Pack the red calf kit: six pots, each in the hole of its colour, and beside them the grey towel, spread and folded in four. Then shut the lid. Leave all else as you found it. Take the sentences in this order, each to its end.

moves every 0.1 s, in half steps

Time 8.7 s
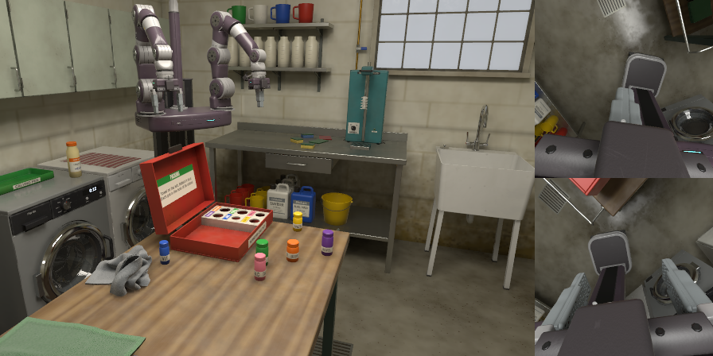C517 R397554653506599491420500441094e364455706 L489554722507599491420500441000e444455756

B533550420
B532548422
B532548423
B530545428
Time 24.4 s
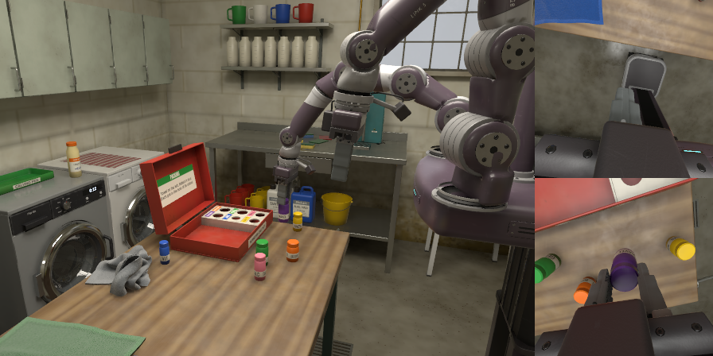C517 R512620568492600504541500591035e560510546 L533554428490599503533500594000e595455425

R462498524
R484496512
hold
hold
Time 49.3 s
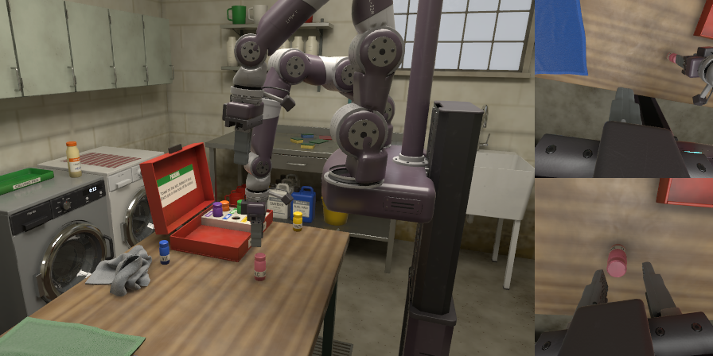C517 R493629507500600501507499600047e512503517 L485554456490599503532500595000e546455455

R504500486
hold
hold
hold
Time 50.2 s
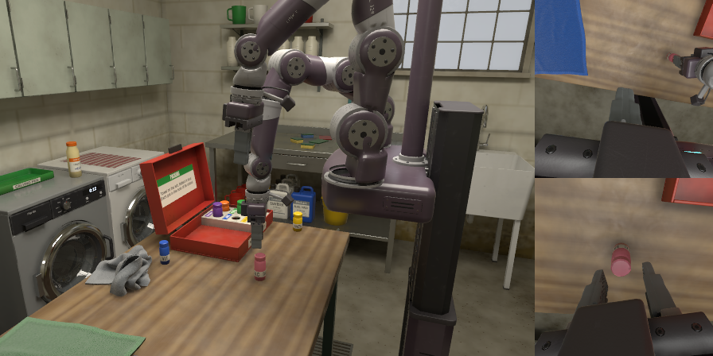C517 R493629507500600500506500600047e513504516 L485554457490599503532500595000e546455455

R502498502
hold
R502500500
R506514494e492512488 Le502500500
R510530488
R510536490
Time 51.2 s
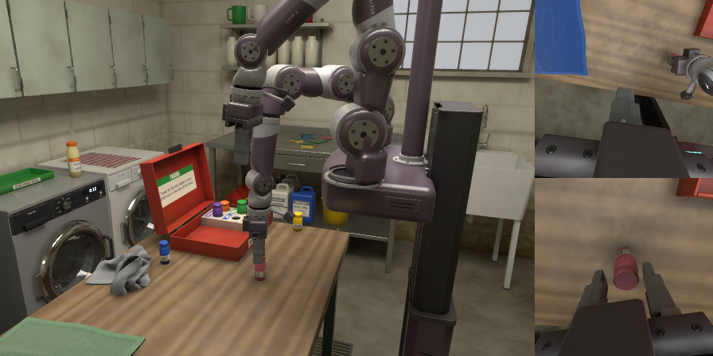C517 R495641505501600500506500600047e509514512 L485554457490599503532500595000e546455455

hold
hold
hold
R504498500500500500480
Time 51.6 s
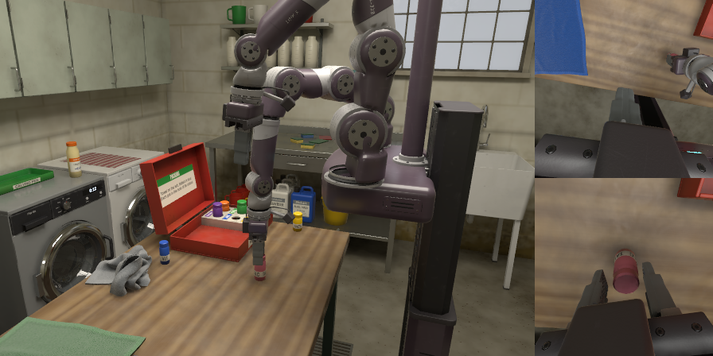C517 R495641505500600500506500600047e509515512 L485554457490599503532500595000e546455455

hold
hold
hold
R502484502
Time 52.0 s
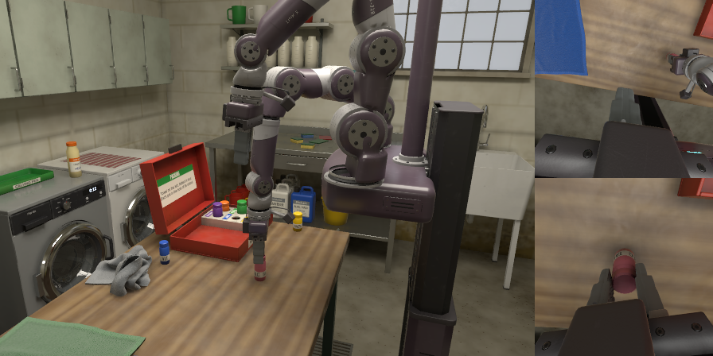C517 R495641505501600500506500600031e509515512 L485554457490599503532500595000e546455455

R502454502
R502428508
R504412520500502500500
R504426546502506500500
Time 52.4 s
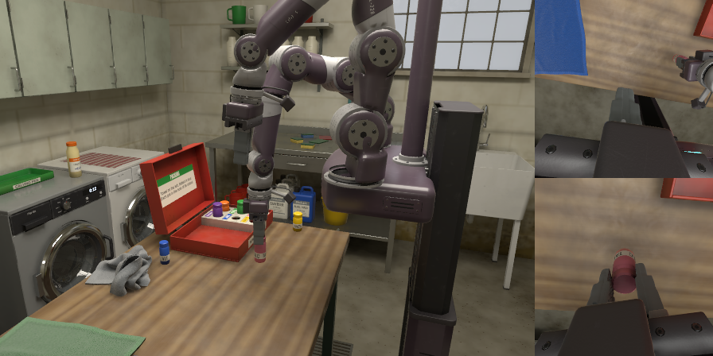C517 R495625507500600500508500600031e513501515 L485554457490599503532500595000e546455455

R503460578502510500500
R499486600500514500500
R499498608500514500500
R499500608502514500500
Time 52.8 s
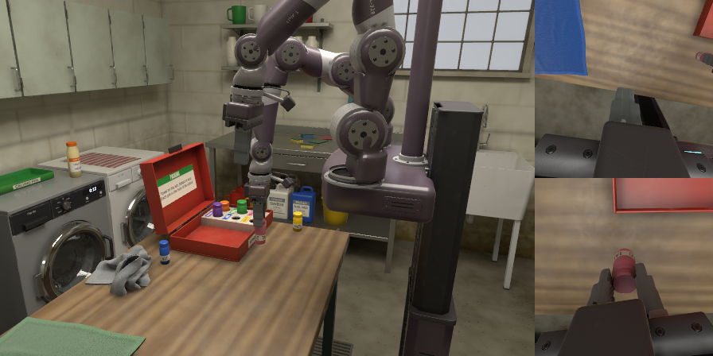C517 R494622529500600500517500598031e512496530 L485554457490599503532500595000e546455455

R501500610502516500500
R501500608502516500500
R501498606502514500500
R501498608500514500500
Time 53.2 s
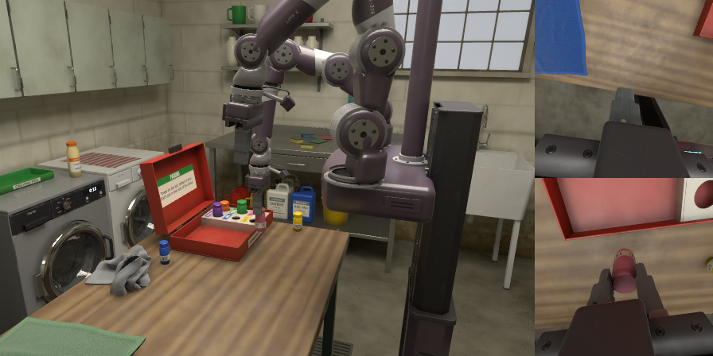C517 R493622552500600500528500596031e511496549 L485554457490599503532500595000e546455455

R501500608500514500500
R501500610502514500500
R501500608502514500500
R501498606502516500500
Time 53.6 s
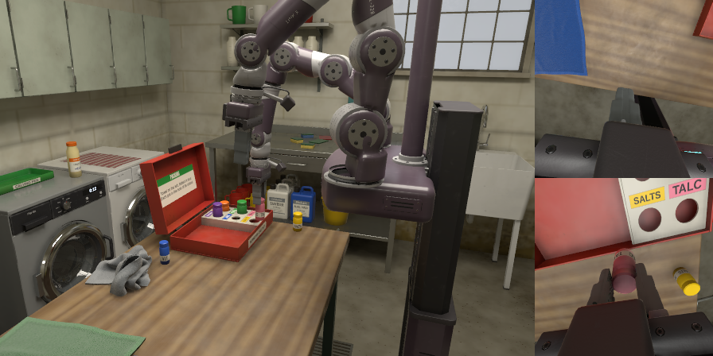C517 R492622575500600499539501592031e513497567 L485554457490599503532500595000e546455455

R503498606502516500500
R501500608502514500500
R501500606502514500500
R501510586502512500500
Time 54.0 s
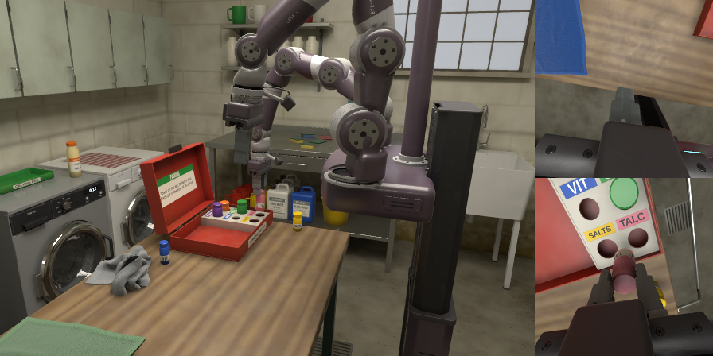C517 R492622596500600499548501588031e518500581 L485554457490599503532500595000e546455455

R500524558502508500500
R500526530
hold
R502502500
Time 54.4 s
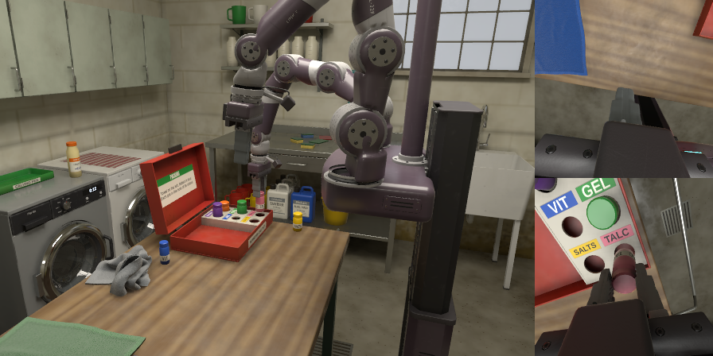C517 R492627604500600500551500586031e518506586 L485554457490599503532500595000e546455455

hold
hold
hold
hold
R500498498
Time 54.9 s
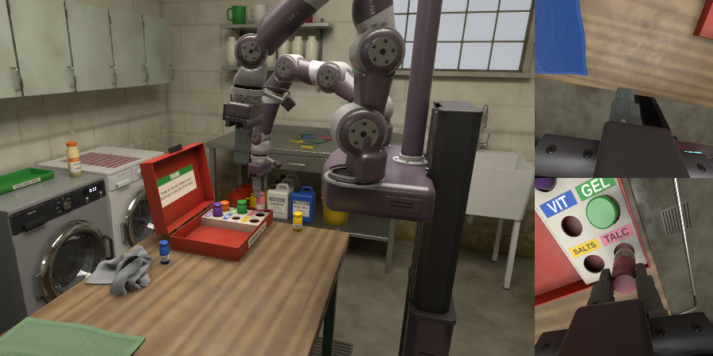C517 R492627604500600500551500586031e518506586 L485554457490599503532500595000e546455455

hold
hold
hold
R502510498
R502526498502500500500
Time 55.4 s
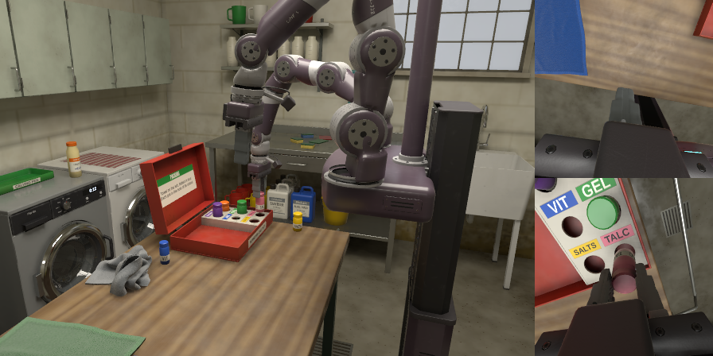C517 R492628604500600500551500586031e517507586 L485554457490599503532500595000e546455455

R502534500
R500536500
R500534500
R502532500
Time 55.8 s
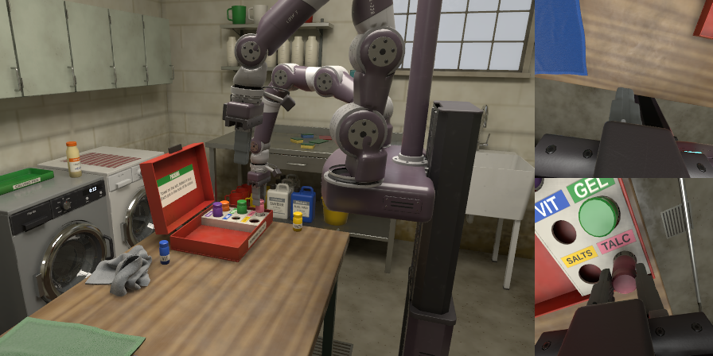C517 R492636604500600500551500586031e515514587 L485554457490599503532500595000e546455455

R504518498
R502504498
hold
hold
R502498498500500500511
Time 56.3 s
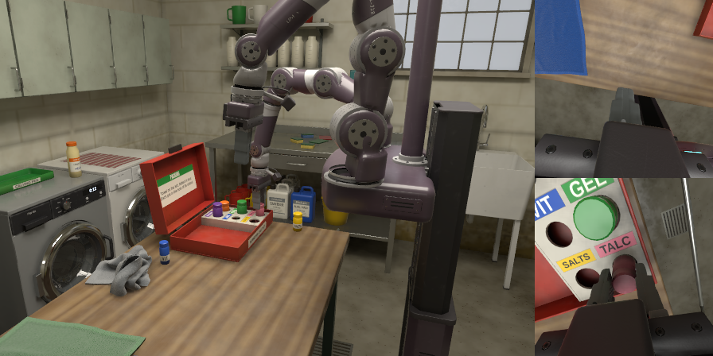C517 R492639604500600500551500586031e515516588 L485554457490599503532500595000e546455455

hold
hold
hold
R502494500
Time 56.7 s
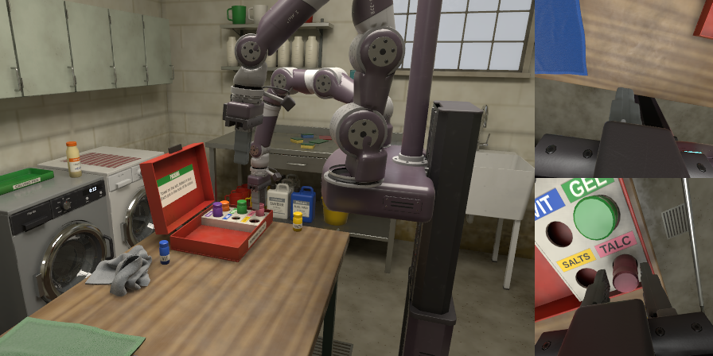C517 R492639604500600500551500586042e515516588 L485554457490599503532500595000e546455455

R502472500
R504450498
R518434492498502502500
R536434484
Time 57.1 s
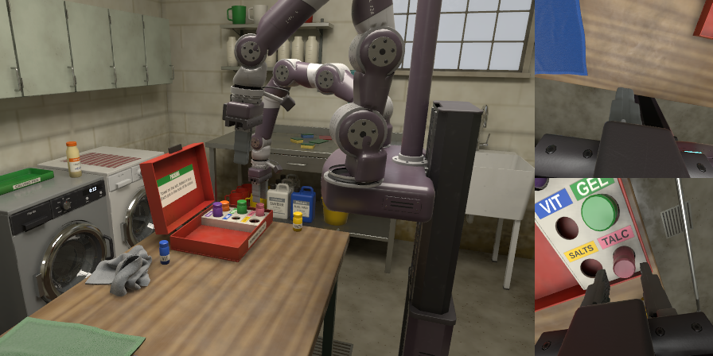C517 R493630603499600500551500586042e518507587 L485554457490599503532500595000e546455455

R560460478500502500500
R580492471500504498500
R586508467
R584514467498504500500
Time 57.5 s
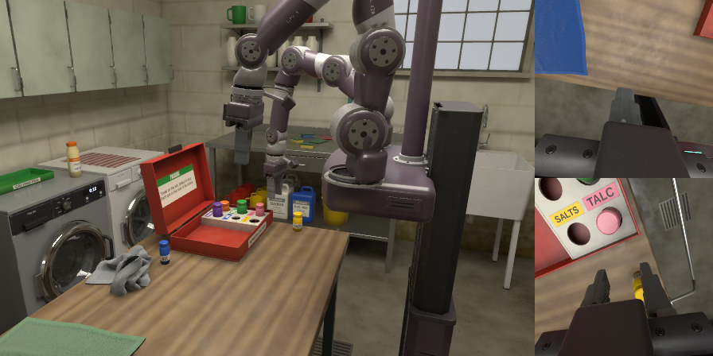C517 R509625598499600500553500585042e524499587 L485554457490599503532500595000e546455455

R574512471
R570508475500504498500
R562508476e546508484 Le500498500
R550508478500502500500
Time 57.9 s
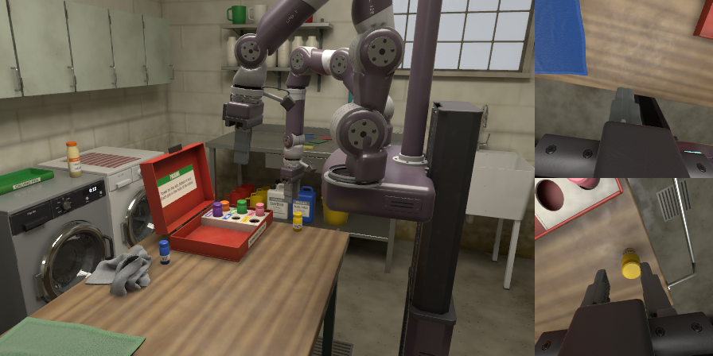C517 R523628593500600500555500583042e532500586 L485554457490599503532500595000e546455455

R538506482
hold
R506502496
hold
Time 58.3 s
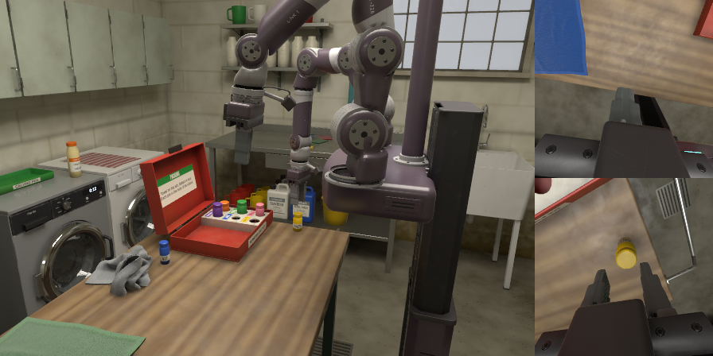C517 R528629591500600500556500583042e536501584 L485554457490599503532500595000e546455455

hold
R502498498
R502508500500500500508
R500528504
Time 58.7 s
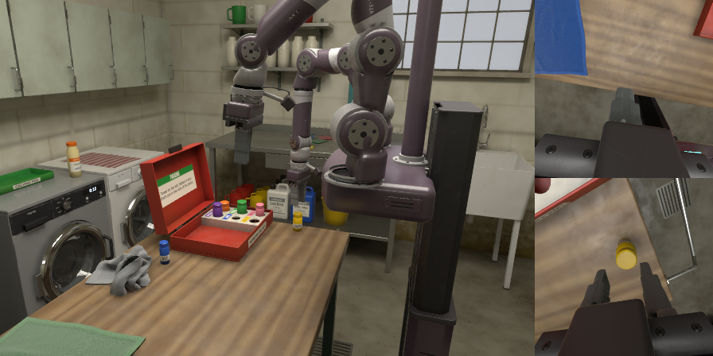C517 R528630591500600500556500583042e536502584 L485554457490599503532500595000e546455455

R500542506
R500544504
R500542502
R500536500
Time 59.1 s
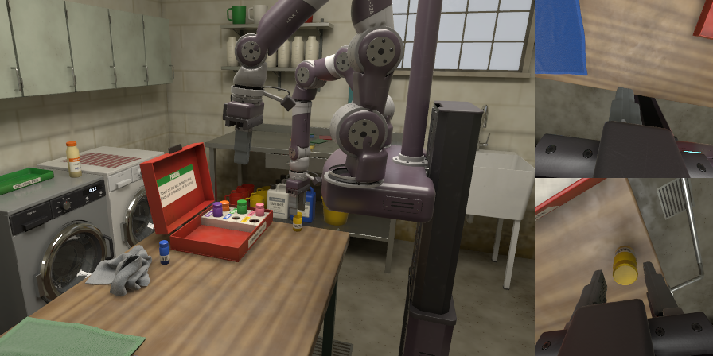C517 R528640592500600500555500583050e535512585 L485554457490599503532500595000e546455455

R502526498
hold
hold
R500498500
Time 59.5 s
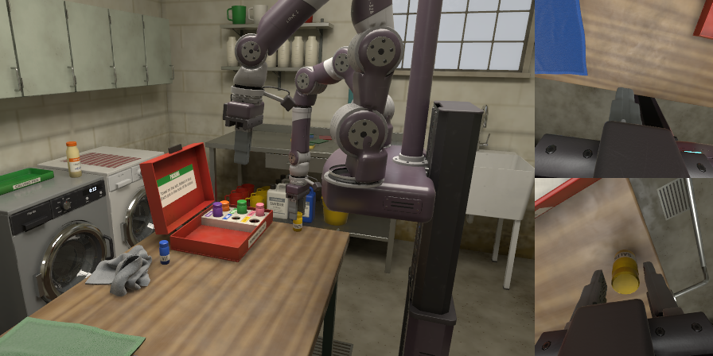C517 R528643592500600500556500583050e535515585 L485554457490599503532500595000e546455455

hold
R502498498500500500479
R502498498
hold
hold
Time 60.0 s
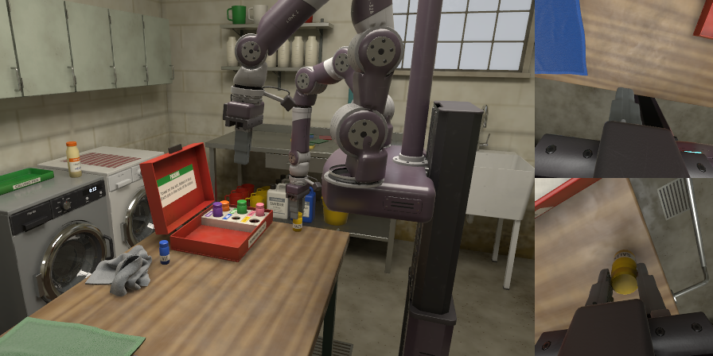C517 R528643592500600500556500583033e535515585 L485554457490599503532500595000e546455455

R502482500
R502454500
R494428498e494430500 Le500500502
R484412496e482414502 Le500502500
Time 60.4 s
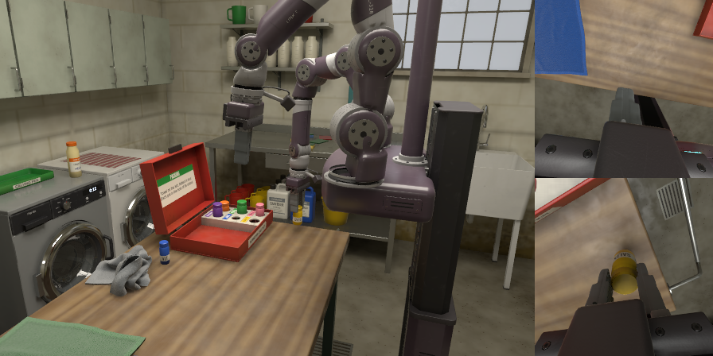C517 R527634592500600500556500583033e535506585 L485554457490599503532500595000e546455455

R466426494498496500500e464428502 Le502504500
R444462494498494500500e444464502 Le502504500
R428488495500494500500
R412496495500492500500
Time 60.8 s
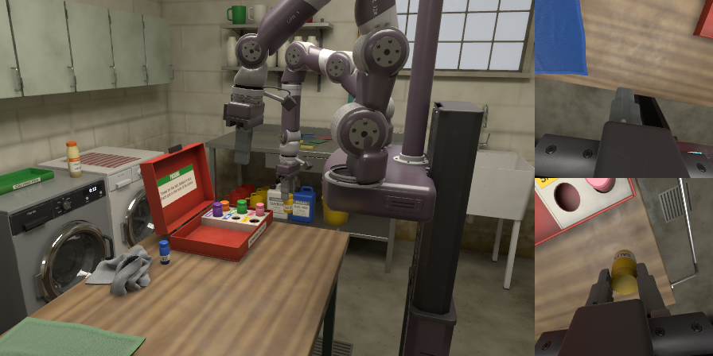C517 R516624591500600500553500585033e524496585 L485554457490599503532500595000e546455455

R400498495500490500500
R396496497502490500500
R396496495502490502500
R422510493500492502500
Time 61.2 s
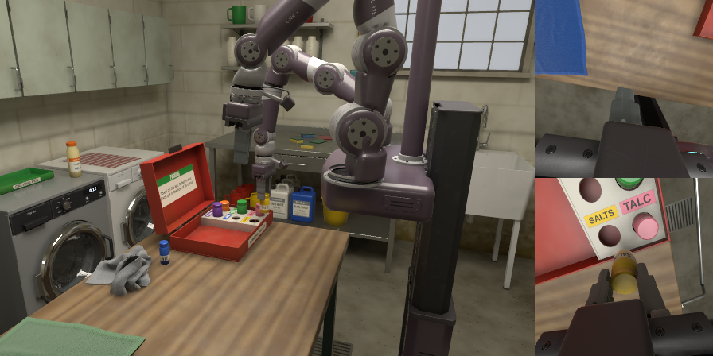C517 R494624590500600500546500589033e514499579 L485554457490599503532500595000e546455455

R452526496
R476524498
hold
R502500500
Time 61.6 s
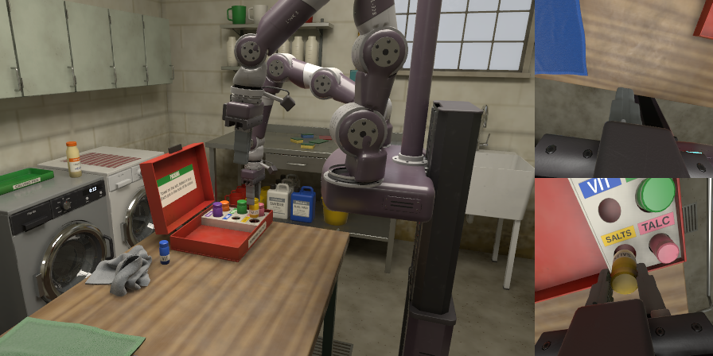C517 R487629589500600500545500589033e511505577 L485554457490599503532500595000e546455455

hold
hold
R502508500
R502522500
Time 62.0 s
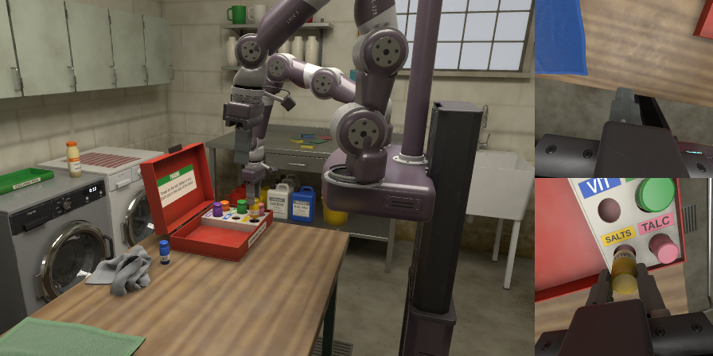C517 R487630589500600500545500589033e510506578 L485554457490599503532500595000e546455455

R502530500
R502534500
R502536500
R502536500
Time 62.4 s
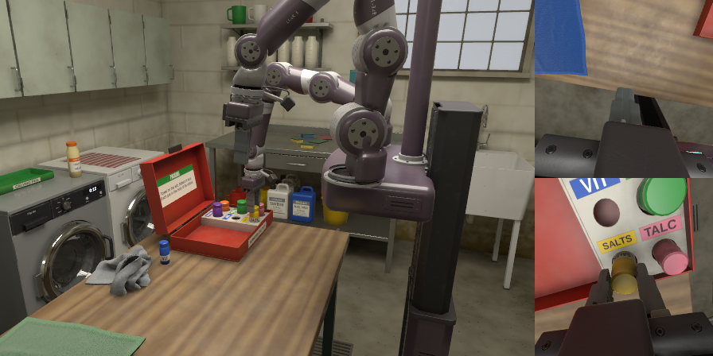C517 R487638589500600500545500589033e508513579 L485554457490599503532500595000e546455455

R502524500
hold
R502498498
hold
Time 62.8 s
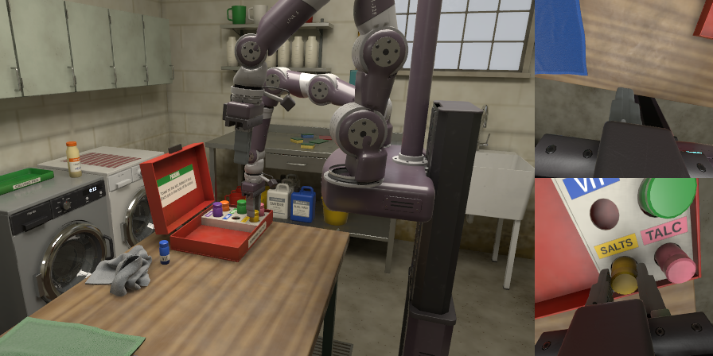C517 R487641589500600500545500589033e508516579 L485554457490599503532500595000e546455455

R502498500500500500510
R502498500
hold
hold
hold
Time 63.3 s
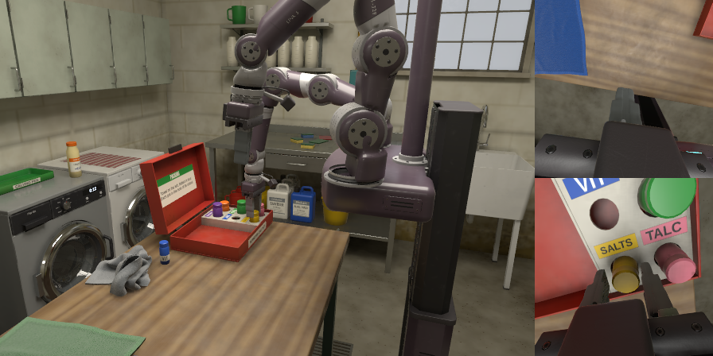C517 R487641589500600500545500589043e508516579 L485554457490599503532500595000e546455455

R502476498
R502444498
R500424488500496500500
R494420474500492500500
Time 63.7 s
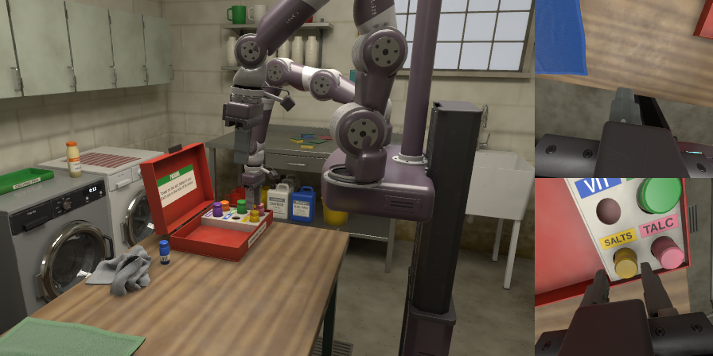C517 R487631588499600500544500590043e510507577 L485554457490599503532500595000e546455455

R486440452500482498500
R479472430500470498500
R473490418500466500500
R471496414500464500500
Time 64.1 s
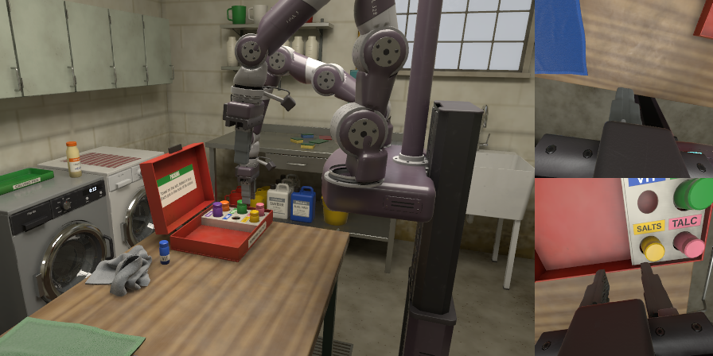C517 R483623577500600500529500596043e509500566 L485554457490599503532500595000e546456455

R475498422498468500500
R481500436498474500500
R490500462498484500500
R498498484
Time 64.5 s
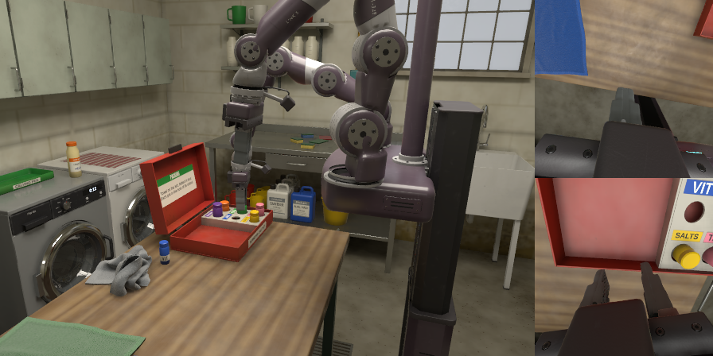C517 R478623561500600500506500600043e506500557 L485554457490599503532500595000e546455455

hold
hold
hold
hold
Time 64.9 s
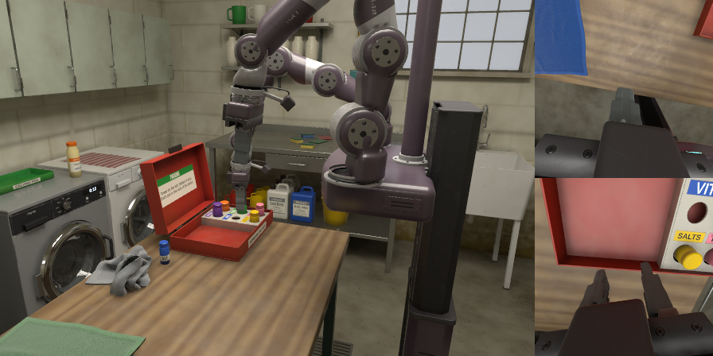C517 R478623561500600500506500600043e506500556 L485554457490599503532500595000e546455455

B501501500
B504508500
B508520500
B513532499
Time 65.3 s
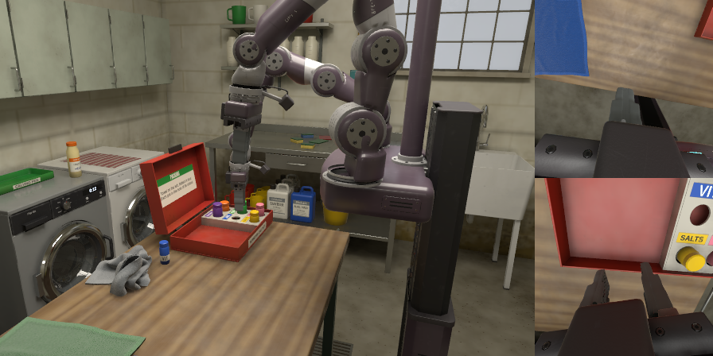C517 R476623559500600499506501600043e503500553 L483553455489599503532501595000e543455451

B518542499
R492500490 B522550500
B523555500
B523555500
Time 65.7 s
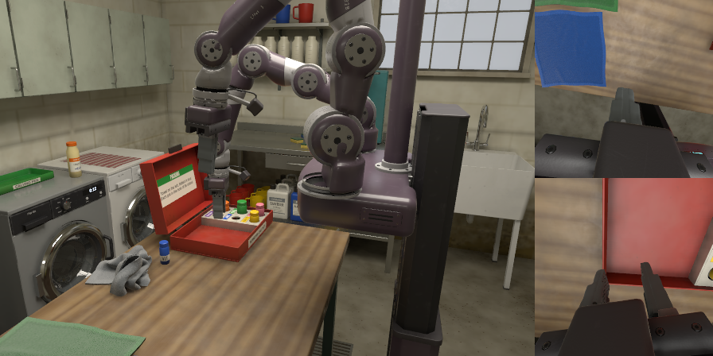C517 R459623540500600500506500600043e488500536 L466554436490599503532500595000e528456434

B523554499
B522550499
B518541500
B514533500
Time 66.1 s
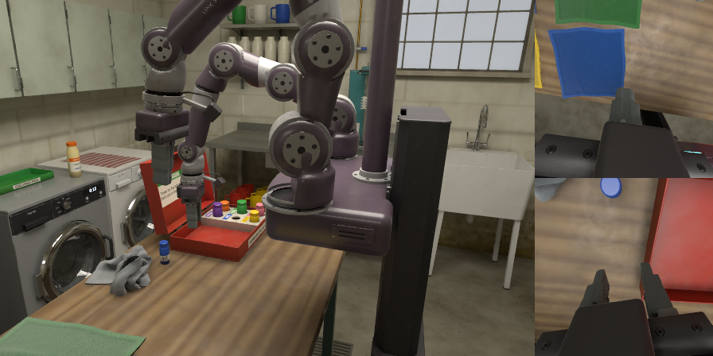C517 R444623524500600500506500600043e472500518 L451554420490599503532500595000e512455417

B509521500
B504509500
hold
hold
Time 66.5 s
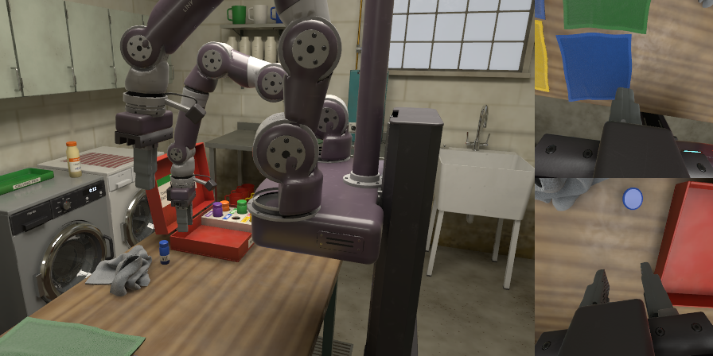C517 R439623518500600500506500600043e468500514 L446554414490599503532500595000e508455412

hold
hold
hold
hold
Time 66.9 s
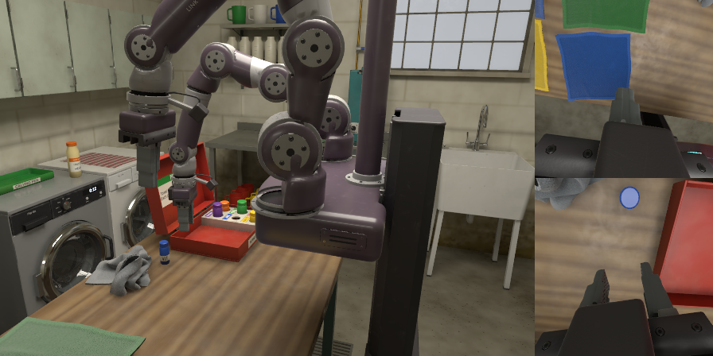C517 R439623518500600500506500600043e468500514 L446554414490599503532500595000e507455412

hold
hold
hold
R476512510
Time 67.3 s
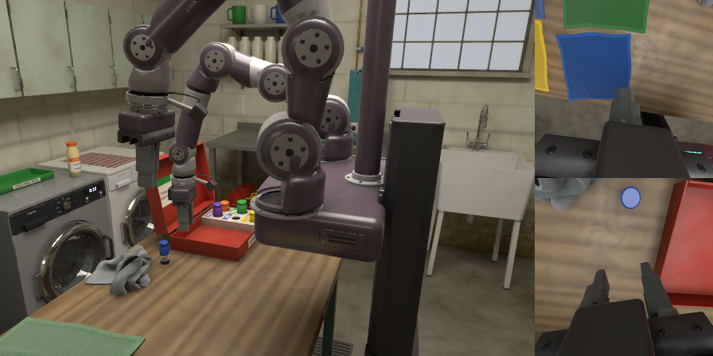C517 R439623518500600500506500600043e468500514 L446554414490599503532500595000e508455412

R448526520
R428536527
R420540531
R436544527
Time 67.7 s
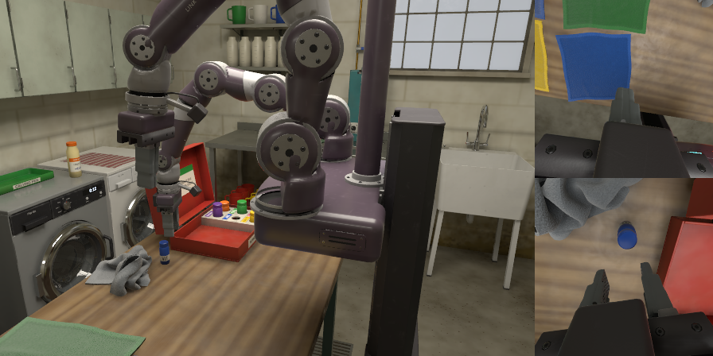C517 R425631523501600499506501600043e463514517 L446554414490599503532500595000e508455412

R458546518
R478546508
R494544502
R500526500
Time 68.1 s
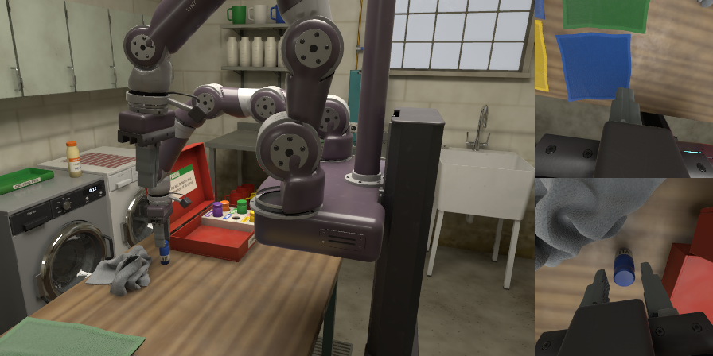C517 R419641526501600499506501600043e461528518 L446554414490599503532500595000e508455412

hold
hold
R502498500
R502498500500500500480
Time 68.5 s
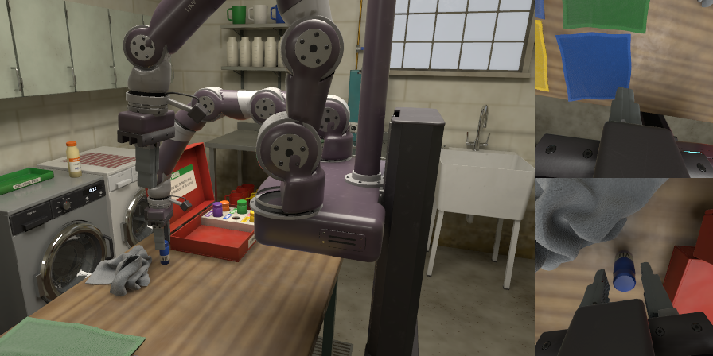C517 R419642526500600499506501600043e461529518 L446554414490599503532500595000e508455412

hold
hold
hold
R502494500
R502468500
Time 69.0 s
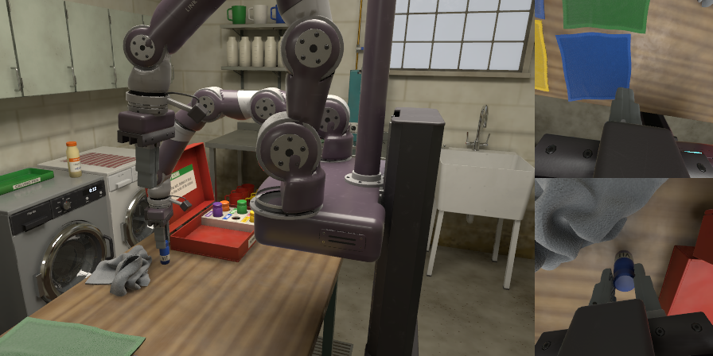C517 R419642526501600499506500600027e461528518 L446554414490599503532500595000e508455412

R506436500
R514414504
R526408512502502500500
R554434528500508500500
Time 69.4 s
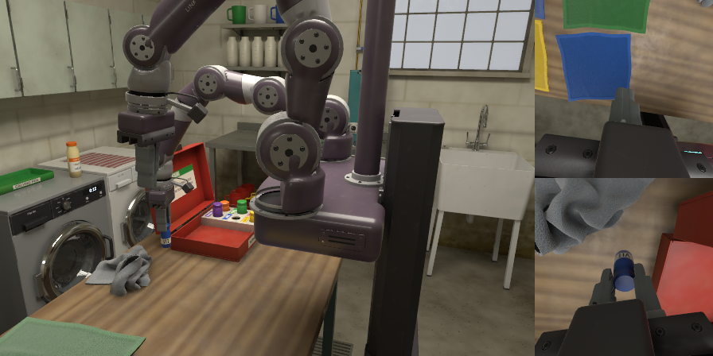C517 R421626527499600500507500600027e464512518 L446554414490599503532500595000e508455412

R582472543500512498500
R594492555500514498500
R592498561500514498500
R587500569500514498500
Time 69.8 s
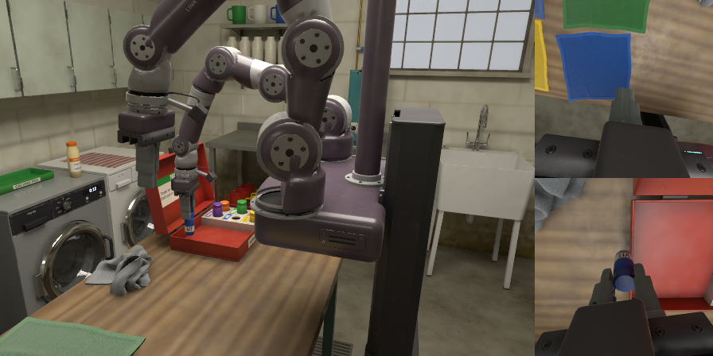C517 R437622536500600500515500599027e471502527 L446554414490599503532500595000e508455412

R579500579500516500500
R569500587502518500500
R559498594502518498500
R551498598500518498500
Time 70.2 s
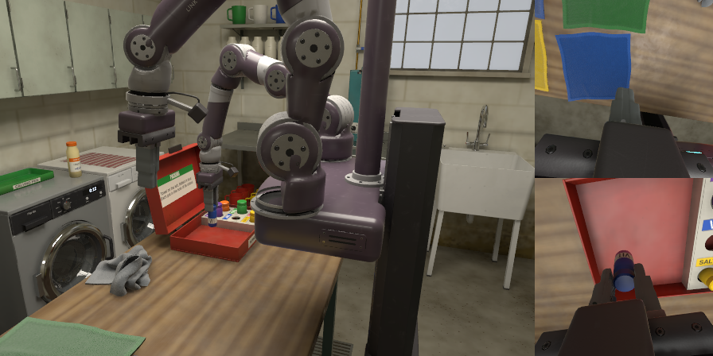C517 R454622557500600499529501596027e479500541 L446554414490599503532500595000e508455412

R545500600502518500500
R545500602502518500500
R545498604502518500500
R543498600502518500500
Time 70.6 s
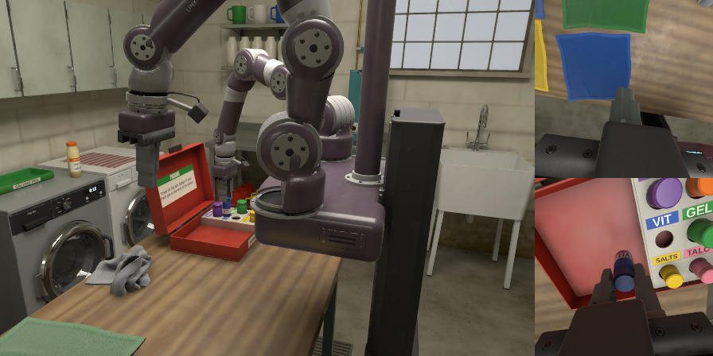C517 R463622579500600499542501591027e488503555 L446554415490599503532500595000e508455412

R541502594502518500500
R531516570502514500500
R518528542
R508520518
